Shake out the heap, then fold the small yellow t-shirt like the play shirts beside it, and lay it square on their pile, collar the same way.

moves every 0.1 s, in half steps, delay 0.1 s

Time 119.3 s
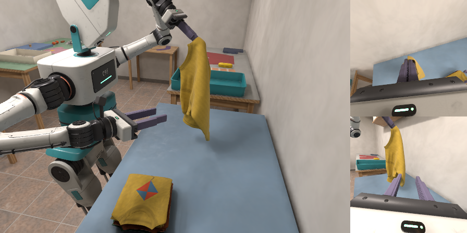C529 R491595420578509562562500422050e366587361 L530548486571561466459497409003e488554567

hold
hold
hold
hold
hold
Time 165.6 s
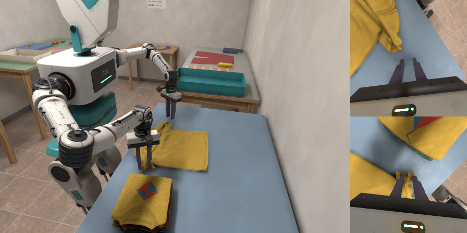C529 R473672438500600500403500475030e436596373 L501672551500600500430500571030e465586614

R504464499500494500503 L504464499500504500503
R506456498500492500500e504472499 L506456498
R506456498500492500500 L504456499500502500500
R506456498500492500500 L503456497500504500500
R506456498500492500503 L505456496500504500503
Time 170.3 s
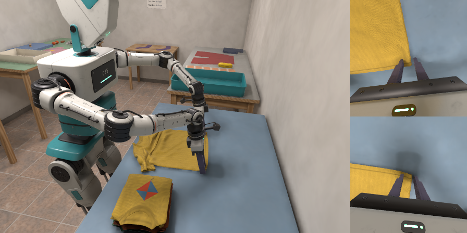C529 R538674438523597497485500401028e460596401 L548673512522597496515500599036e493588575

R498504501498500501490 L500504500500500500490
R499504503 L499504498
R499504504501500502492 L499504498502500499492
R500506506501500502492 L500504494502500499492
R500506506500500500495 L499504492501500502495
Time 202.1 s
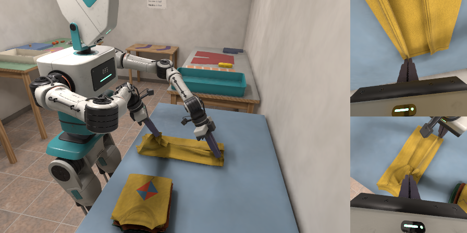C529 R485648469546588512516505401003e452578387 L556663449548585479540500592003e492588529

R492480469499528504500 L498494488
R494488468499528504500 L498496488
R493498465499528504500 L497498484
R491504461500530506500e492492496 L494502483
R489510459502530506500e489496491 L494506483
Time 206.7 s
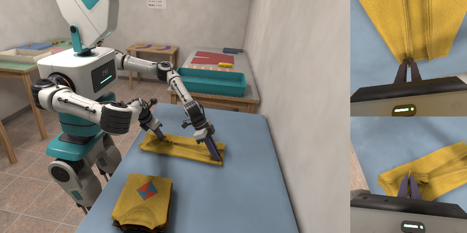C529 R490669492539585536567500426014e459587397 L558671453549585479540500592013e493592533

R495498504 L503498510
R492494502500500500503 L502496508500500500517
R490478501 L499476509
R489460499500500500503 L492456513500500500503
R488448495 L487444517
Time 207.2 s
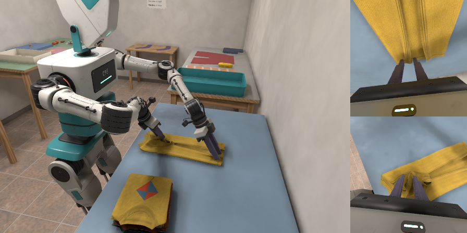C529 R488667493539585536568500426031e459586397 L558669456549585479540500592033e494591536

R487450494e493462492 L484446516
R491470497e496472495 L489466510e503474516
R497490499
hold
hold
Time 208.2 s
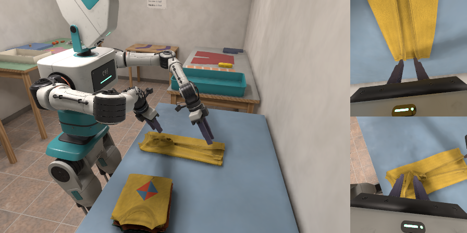C529 R485655490535587536573498432034e456575394 L548655468545587481528507596036e496581551

R491494484492484502500 L449488557493474517500e495486554
R491496484490484503500 L448490553493474517500e492482553
R491496484490484503500 L448492553491476518500
R489496485492484502500 L447496551493476517500
R489496485493484504503 L448496546493474517500
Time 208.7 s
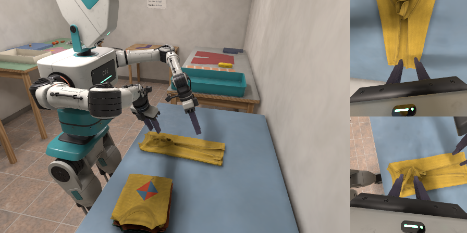C529 R482654485527590534584496445037e454570392 L534652483536592483503517598039e494578567

R489498485491484505500 L448496542493474517500
R489500487490484503500 L448496540493474517500
R489500487492482502500 L447498536493474517500
R489500487492482502504 L447498532493476517503
R489500487492484502500 L447500530493476517500
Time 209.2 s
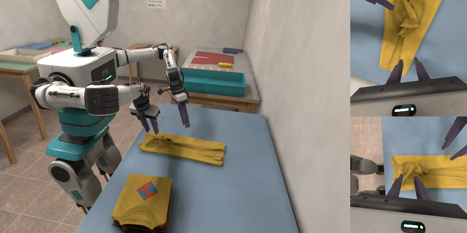C529 R479653481519593530591495460040e452568390 L520651494526595483476523594039e491578579

R487500487490484503500 L445502526491474518500
R487500487490484503500 L444502522490474516500e483498533
R487502487492482502500e499490504 L443502519493476517500
R487502487493480504500 L444502516499480515500
R488504489493480504500 L444506516503482516500
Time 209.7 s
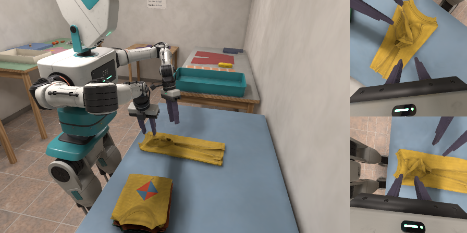C529 R475653478512596526597495476041e452566390 L505651501516597480451525583042e487578589

R488508489492478502500 L444510516505482515500
R486512490492476502500 L444514516505484515500
R484514489492478502500 L444518514503484516500
R484516490492478502500 L444522514503482516500
R484518490492478502500 L446524514505484515500
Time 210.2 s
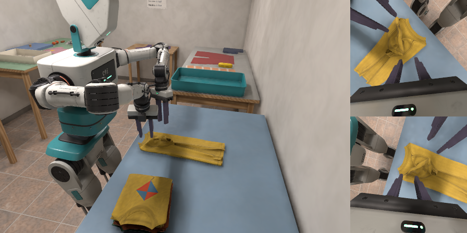C529 R472656475504598521600496497041e453567391 L490654505505599485435514574042e486580590

R486520490492478502500 L446526514505484515500
R484520490492476502500 L444528514503484516500
R485520492492478502500 L447526513503484516500
R490512495496488501500 L469516508503490510500e500502500
hold
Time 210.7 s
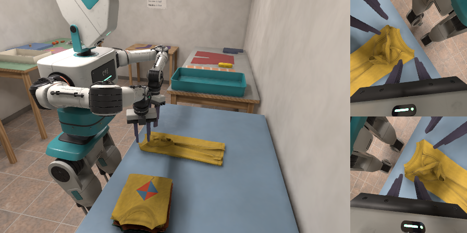C529 R468661472498599514598499519041e455569393 L475661509493599489422502563042e485584591

hold
L500500500
R500502500 L500502500500500500497
R498516501 L496514501
R496530501501500497497e504506507 L494528502497500499500
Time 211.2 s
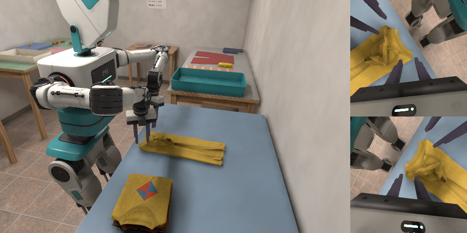C529 R467663472498599514598500520041e455570393 L473663510492599489421500562042e486584591

R497532503501500496500e506508506 L497534503496500495500
R497528503500500494500 L497530503496500495496
R496526501501500496500 L496526501497500497500
R497524503503500495497 L496524499497500497500
R501520502 L498518501
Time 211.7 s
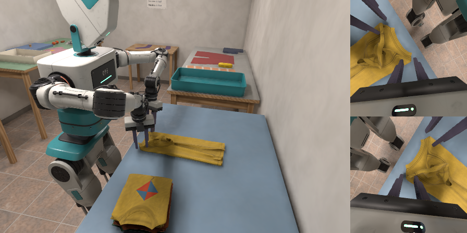C529 R466670473502599514598496520035e456573395 L472670510495599486422504562036e485588592

R500516500 L500516500
R501514502 L501514497
R501512502 L499512496
L499506498
hold
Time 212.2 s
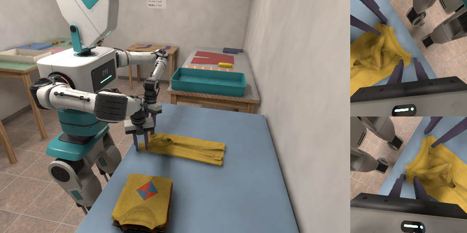C529 R466674473503599515598494520035e457576395 L472674510496599486422505562035e485590592

R500504500498500501491 L501504502500500500490
hold
L500502500
hold
hold
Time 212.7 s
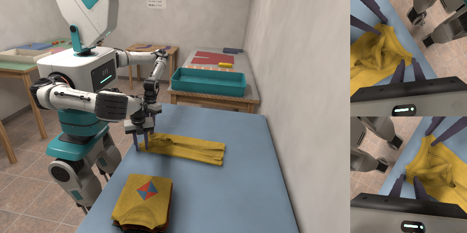C529 R466674473503599514598494520026e457575396 L472674509496599485422506562026e485590592

R500504500501500502497
hold
hold
R500504500501500502492 L499504503501500502490
L500504500
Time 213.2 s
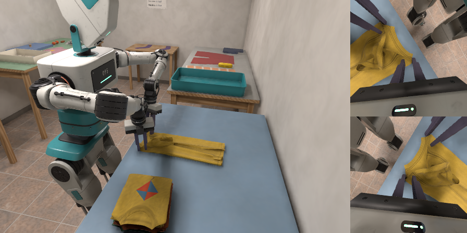C529 R467673473503599515598494520015e457576395 L472674510496599485422506562026e485590592

R502504499500500500492 L504504499501500502490
R504504501500500500492 L506504498501500502490
R506504500 L505504496503500501492
R511504501499500503495 L509504495502500499492
R513504500 L509504495
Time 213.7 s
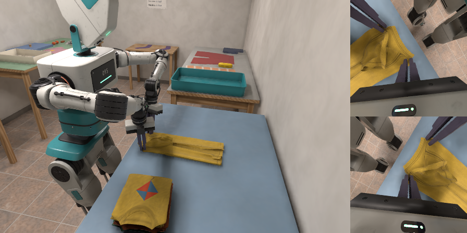C529 R468673474503599515598494520003e457576395 L473673509496599486422505562006e485590591

R511504501 L509504495500500500495
R509504501 L507504496
hold
hold
hold
R508492498499502498500 L508490498500498500500
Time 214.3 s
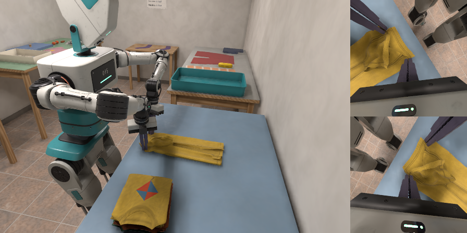C529 R469673474502599514598495520003e458576396 L475673508496599486422506562003e486590590

R516478497497504499500 L515476495501494497500
R520468496497504499500 L521468493503494497500
R519464494497506497500 L523466494503494497500
R523462493499508496500e493472498 L527464493499492496500
R527462493499510496500e493472498 L529462491499492496500
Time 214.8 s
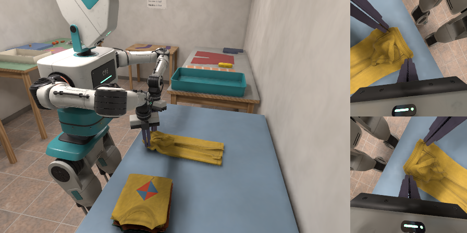C529 R474665472505599512599493515003e457570396 L480665506499599487418507557003e487586589

R534458493499510496500e492476496 L533458491499490496500
R537458490499510496500e492480494 L539456490499490496500
R538458488501510496500e489478493 L541456489499490496500
R539456490501510496500 L541458489499490496500
R539458490501510496500 L542458488497490497500
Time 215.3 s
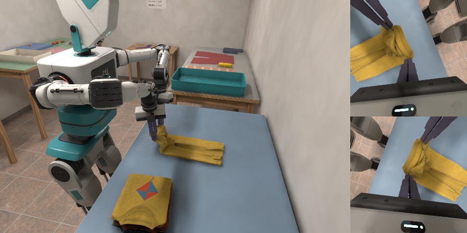C529 R484653470510599512599489505003e454564394 L490653503504599486414511549003e487580588

R541460489499512496500 L544460488497488497500
R542458488501512496500 L546460487498488494500
R542458488501512496500 L547458489498488494500e503474489
R542458488500512494500 L546456487496488495500
R544458488500514494500 L548458486496488495500
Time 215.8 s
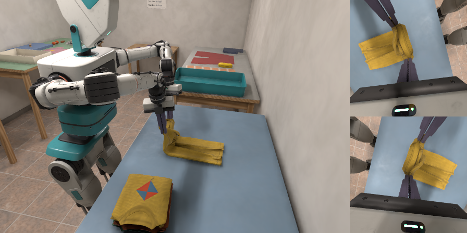C529 R496642467516598511599485494003e452560394 L503642500509598484409515539003e488575585

R544460488500514494500 L549462488496486495500
R546464487500512494500e499484509 L549466488496486495500
R544474488500512494500e499486509 L548472486496488495500
R542484488503512495500e502496506 L546482487496488495500
R543498490503512495500e506504506 L546498487496488495500
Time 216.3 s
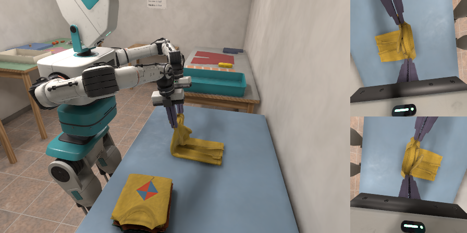C529 R507634464521597509597481484003e452557395 L515634496514597482406519529003e489572582

R541510491500512494500e509508508 L544512488496488495500
R539522490500512494500e509512508 L543524490496488495500
R539530490502510493500e510516505 L542530488496490495500
R539536490503510495500e510520505 L542534488496490495500
R539538490503512495500e513524508 L541538489496488495500
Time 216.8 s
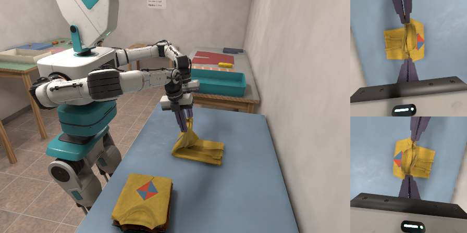C529 R518639461526596508593476473003e454560397 L527639493520596481405523518003e491574578

R537540490503512495500e511520507 L539540490497488497500
R535536491502510493500e511518509 L539536490497490497500
R534532489501510496500 L537532490497490497500
R532532489501510497500 L535532491497490497500
R531532492501508497500 L537532492497492497500
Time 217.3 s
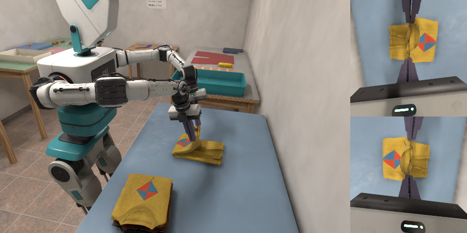C529 R528649458530595506589474464003e457566399 L537649490524595480404526508003e493579573

R531530492503508497500 L533532491497492499500
R531530492503508497500 L533528491497492499500
R529530493501508497500 L533528491497492499500
R529528493501510497500 L533528491496490499500
R529526493501510497500 L531526492496490499500
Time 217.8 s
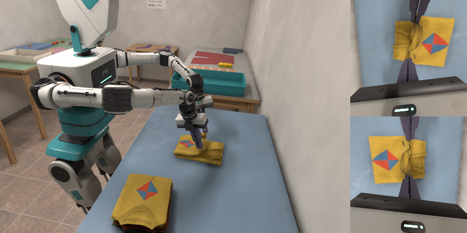C529 R536657456533594506586473457003e460573402 L547657488526594480404527500003e494584568

R527524493502508499500 L529522491497492499500e504506480
R527520493502508499500e507516515 L527520493499492498500
R525518494504508499500e506510513 L527518493497492499500
R525518494501506497500 L527518493498494501500
R525520492501506497500 L527522493498494501500
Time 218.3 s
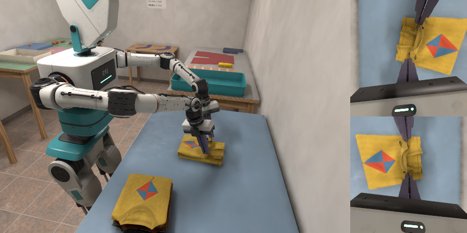C529 R543663454534594505582474449003e463578406 L554663486528594480404527492003e495587562

R527516491502508499500 L529516493497492499500
R527514491502508499500 L527514493497492499500
R525516494502508499500 L527514491498492501500
R526514496501508497500 L529514491498492501500
R525512494502508499500 L527512491497494499500
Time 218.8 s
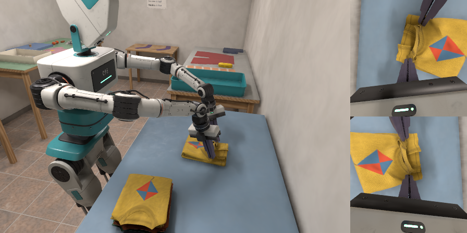C529 R551668451534594504578474443003e465584412 L563668483528594480405525484003e496592553

R515506495502504499500 L518508496497496499500
hold
R502500499
hold
hold
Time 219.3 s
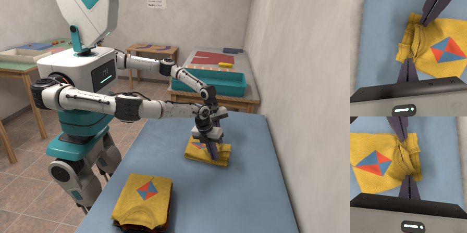C529 R553669451535594505577474442003e466586414 L565669483529594480405526482003e496593551

R479478507498498501500 L481478506502504499500
R459456511498494501500 L459456511504506499500
R453448511498492501500e486448464 L452448514502508499500
R458452512498490501500 L456452512503508501500
R462454512499490503500 L459456511503508503500
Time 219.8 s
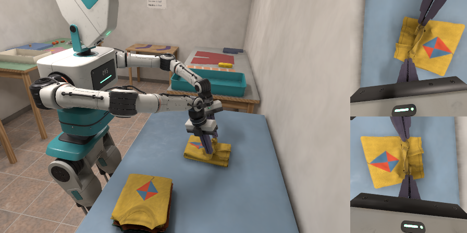C529 R545660453535594505580473446003e463579408 L557660485529593480405527487003e496588559

R464456512499492503500 L459456511503510501500
R465454509498494501500 L461454510503508501500
R465454509496494501500 L463454510503506501500
R466454511497492503500 L465454509503506501500
R468456511499494503500e486468490 L465456509503508501500
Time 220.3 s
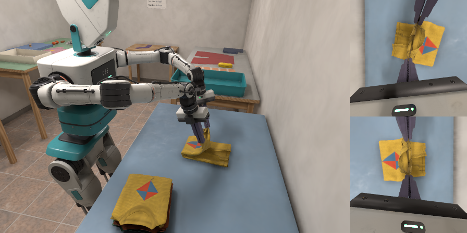C529 R534646456534594505584473453003e459567402 L545646488527594480404527496003e494580569

R471458507498494501500e487468492 L468458511502508499500
R473462507498494501500e487472492 L471462507502506499500
R481472506499494503500 L479472507503506501500
R490484503498494501500 L489484504503506501500
R502498499500498500500 L500498500500502500500
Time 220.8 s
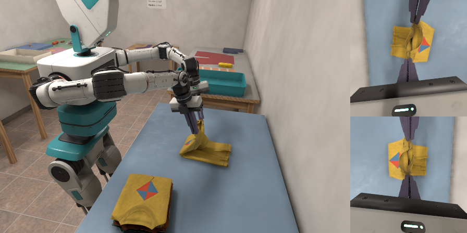C529 R528638458533594506587472459003e456561400 L539637490526594480404527502003e493576573

R511510496502502499500 L511510496500496500500e501498496
R522522495502504499500 L523524493497494499500e503504491
R531532492501506497500 L530530490497496499500
R537538490501506497500 L537536490497496499500
R541538489501506497500 L539538490497494499500
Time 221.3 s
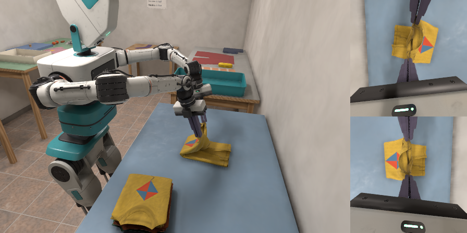C529 R534643457534594506585472455003e458564401 L544643489527594479404527499003e493577571

R539538490501506497500 L537540490499494498500
R536536488501506497500 L537536490499494498500
R534532489501506496500 L533534491497494497500
R532530489501504496500 L531532492496494495500
R529530493501504496500 L531530492497494497500
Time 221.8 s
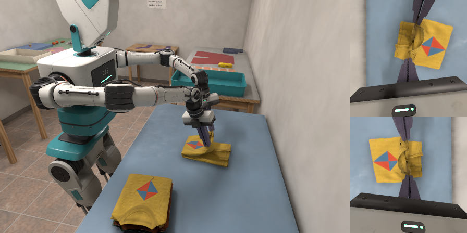C529 R544653454536593505582471451003e462573405 L554653486529593479404528493003e495583564

R529530493501506496500 L530530490497494497500
R529530491501506496500 L529528491497494497500
R529528493501506496500e506516517 L527528493499494496500
R527526493501506496500 L527526493498494494500
R527522493501506496500 L527524493496496495500
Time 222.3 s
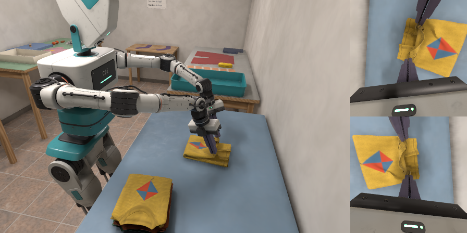C529 R552662451539592504578469446003e464580410 L563662483533592479406531487003e496589557

R525522492501504496500 L525520494497496497500
R523520493501504496500 L523518494499496496500e500506481
R521518493501504496500 L521518493499496496500e501506479
R521516493501504496500 L522516495497496497500
R520516496501502496500 L519516494497498497500
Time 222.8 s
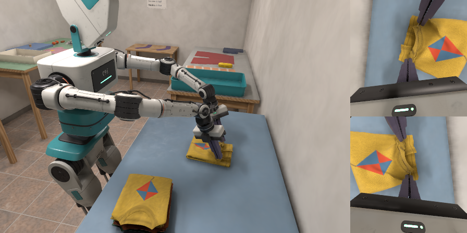C529 R559667449542591503575467443003e466586414 L569667482536591478407533483003e496593552

R518514496499502496500 L517514494499498496500
R510508497499502496500 L511508496
L504502499
hold
hold
